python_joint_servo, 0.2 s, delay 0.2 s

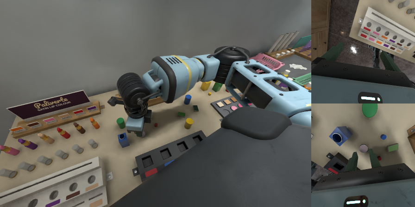R joints 111 34 -89 120 -99 90 34, 416 -108 836, 1 1 -100, 79 -62 0, 33. L joints 26 102 19 135 -72 92 -132, 335 370 978, 0 0 -100, 0 -100 0, 110. Torso joints 360. Base. Head -32 50. Camera 196 -41 1257, 55 -34 -77, -53 -85 0
right.servo_j([1.941, 0.597, -1.546, 2.092, -1.724, 1.569, 0.589])
right.gripper.move(0.033)
left.servo_j([0.452, 1.772, 0.338, 2.351, -1.248, 1.608, -2.312])
left.gripper.move(0.110)
torso.move(0.360)
base.move(0.000, 0.000, 0.000)
head.move(-0.559, 0.872)

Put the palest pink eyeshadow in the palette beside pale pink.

right.servo_j([1.901, 0.597, -1.572, 2.075, -1.776, 1.541, 0.577])
right.gripper.move(0.042)
